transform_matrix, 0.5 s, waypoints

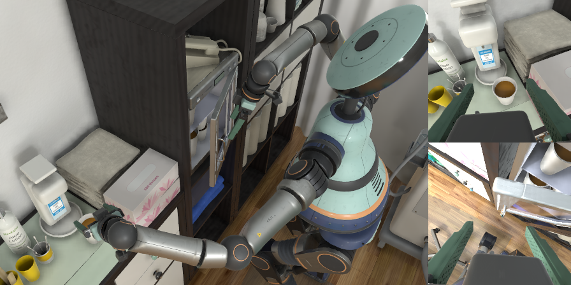R 333 168 310, 29 15 -94, 45 -89 -1, 80. L 513 624 230, 79 -21 -58, -28 -96 -3, 80. Camera -102 974 1230, 36 -57 -74, -84 -54 2
right matrix: 0.846 0.448 0.291 0.333 0.421 -0.894 0.153 0.168 0.329 -0.007 -0.944 0.310; gripper: 0.080
left matrix: 0.555 -0.275 0.785 0.513 -0.186 -0.961 -0.205 0.624 0.811 -0.032 -0.584 0.230; gripper: 0.080

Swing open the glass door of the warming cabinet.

right matrix: 0.846 0.447 0.292 0.334 0.420 -0.894 0.153 0.167 0.329 -0.006 -0.944 0.186
left matrix: 0.554 -0.275 0.786 0.512 -0.185 -0.961 -0.206 0.624 0.812 -0.031 -0.583 0.107
